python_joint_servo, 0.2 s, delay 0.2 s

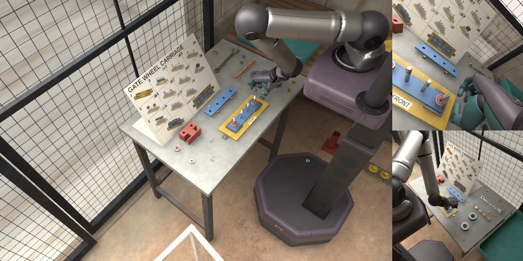R joints -41 82 -22 131 3 -61 41, 361 44 869, 1 0 -100, 100 0 1, 6, tips 17 31 104, 19 62 105, 7 43 69, -10 40 61, -22 40 55. Torso joints 885. Base. Camera -75 898 1883, 42 -42 -81, -76 -65 -6
arm.servo_j([-0.710, 1.423, -0.385, 2.280, 0.057, -1.063, 0.709])
arm.gripper.move(0.006)
arm.move_thumb(0.017, 0.031, 0.104)
arm.move_index(0.019, 0.062, 0.105)
arm.move_middle(0.007, 0.043, 0.069)
arm.move_ring(-0.010, 0.040, 0.061)
arm.move_little(-0.022, 0.040, 0.055)
torso.move(0.885)
base.move(0.000, 0.000, 0.000)

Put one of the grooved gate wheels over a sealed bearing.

arm.servo_j([-0.463, 1.476, -0.588, 2.159, -0.278, -1.101, 0.783])
arm.gripper.move(0.012)
arm.move_thumb(0.017, 0.027, 0.106)
arm.move_index(0.017, 0.066, 0.107)
arm.move_middle(0.006, 0.043, 0.074)
arm.move_ring(-0.009, 0.040, 0.064)
arm.move_little(-0.021, 0.039, 0.059)
